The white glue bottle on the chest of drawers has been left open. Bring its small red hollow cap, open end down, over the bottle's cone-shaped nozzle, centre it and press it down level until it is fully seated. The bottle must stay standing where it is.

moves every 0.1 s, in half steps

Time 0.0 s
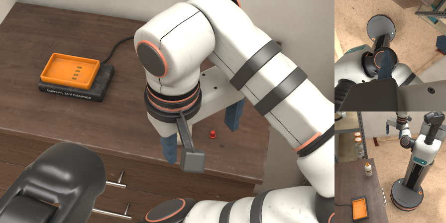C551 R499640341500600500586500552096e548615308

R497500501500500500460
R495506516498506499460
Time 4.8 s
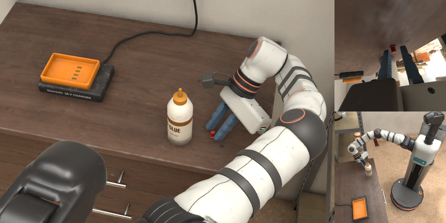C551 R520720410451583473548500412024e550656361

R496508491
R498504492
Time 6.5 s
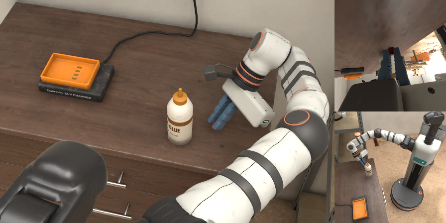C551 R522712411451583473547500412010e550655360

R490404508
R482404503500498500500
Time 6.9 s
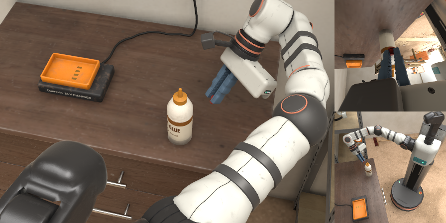C551 R519691413452583473549500413010e548646361

R460410489
R453418485501496503500
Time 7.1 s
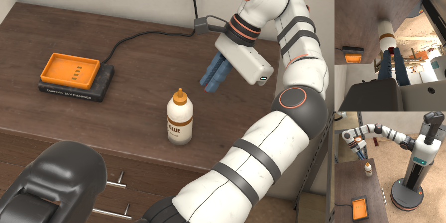C551 R515681412452583473549500413010e546641361

R444444484
R440472484499496502500
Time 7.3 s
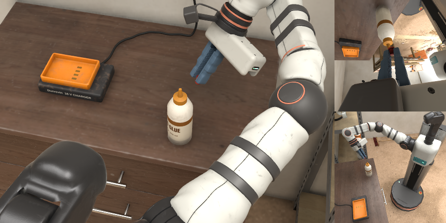C551 R509675411452583472550500414010e545637360

R449492487
R466502491499498502500
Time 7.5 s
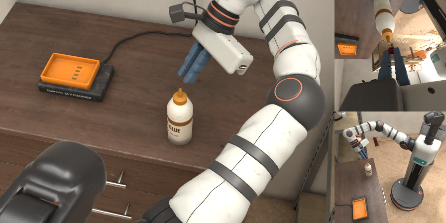C551 R503674409452583471551500414010e544635360

R483504494
hold
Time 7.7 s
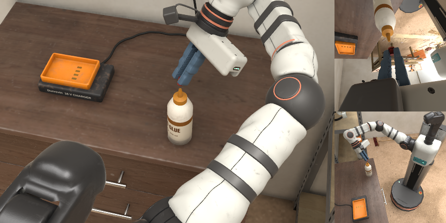C551 R501674409452583471552500415010e544635360

hold
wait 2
R497500498
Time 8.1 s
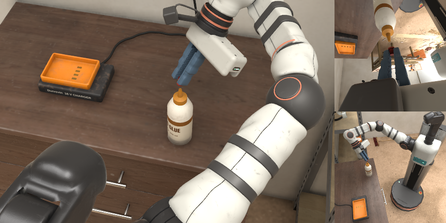C551 R501674409452583471552500415010e544635360

hold
hold
R498500499
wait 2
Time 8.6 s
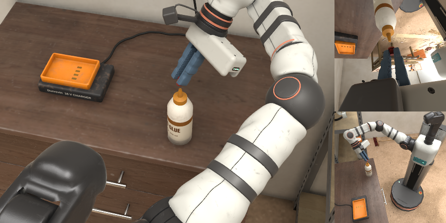C551 R501674409452583471552500415010e544635361

R498510499501500498495
R498518499501500498495
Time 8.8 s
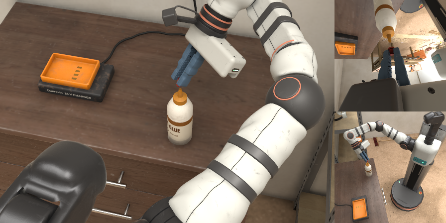C551 R501676409452583471552500415009e544635361

R498518499500500500495
R500514500
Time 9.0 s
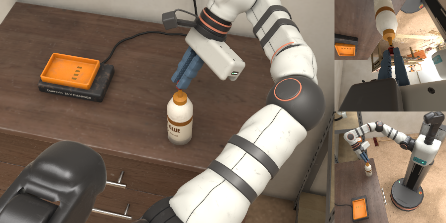C551 R501678409452583471552500415009e544636361

R499510497
R499510497
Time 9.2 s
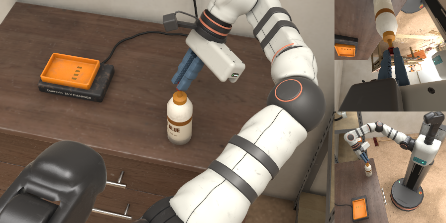C551 R501679409452583471552500415009e545637361

R499514497
R498522499
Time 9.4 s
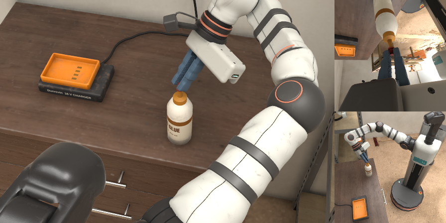C551 R501679409451582471552501414009e545637361

R498524499
hold
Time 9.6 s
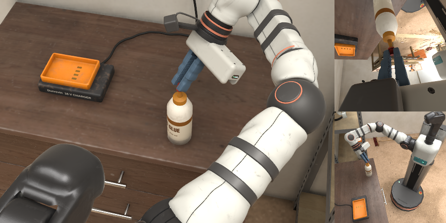C551 R501679409451582471552501414009e545638361

R499518502
R499508502
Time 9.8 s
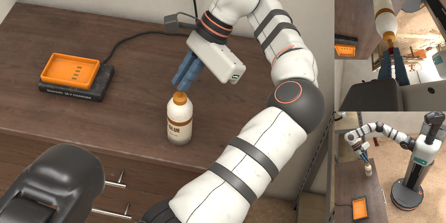C551 R501679409451582471552501414009e545638361

R497502501
R497496498
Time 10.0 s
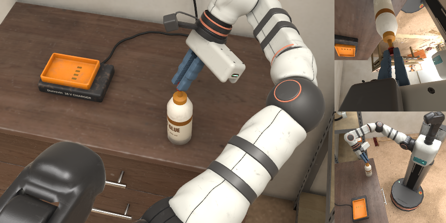C551 R501679409452583471552500415009e545637361

R498494496
hold
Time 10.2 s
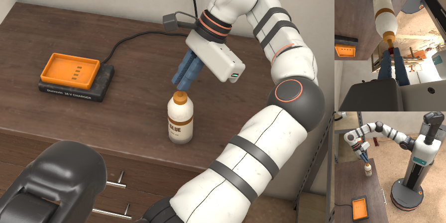C551 R501679409452583471552500415009e545637361

hold
hold
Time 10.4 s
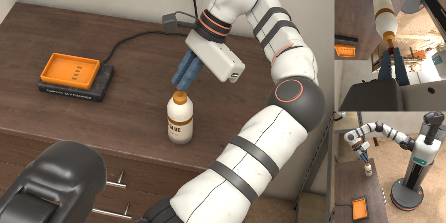C551 R501678409452583471552500415009e545637361

hold
hold
R498500499
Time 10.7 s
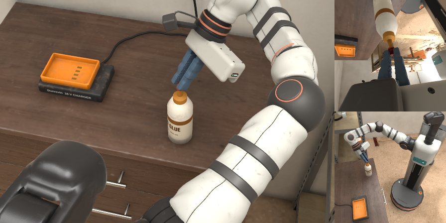C551 R501678409452583471552500415009e545637361

R498502499
R499502497
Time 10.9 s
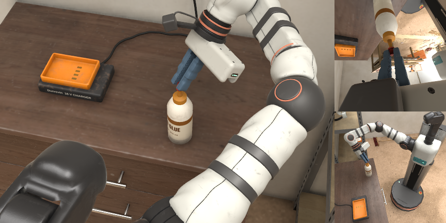C551 R501679409452583471552500415009e545637361

R499500497500500500526
hold
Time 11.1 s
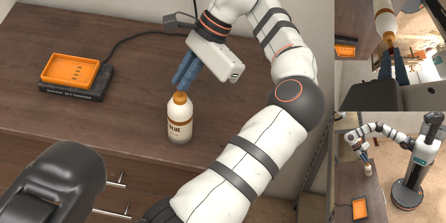C551 R501679409452583471552500415011e545637361

hold
hold
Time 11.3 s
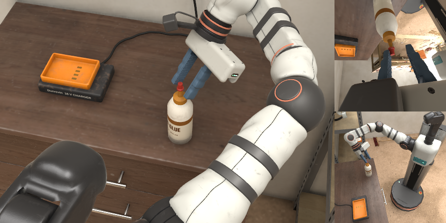C551 R501679409452583471552500415035e545637361

hold
R498490499
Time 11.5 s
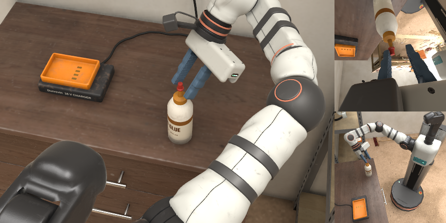C551 R501679409452583471552500415035e545637361

R498474503
R508450510
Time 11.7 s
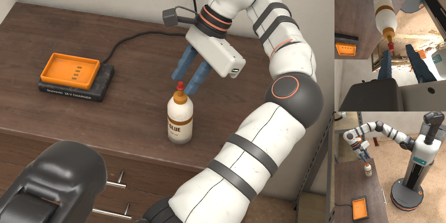C551 R501675410452583471552500415035e543635361

R519434514
R522438514
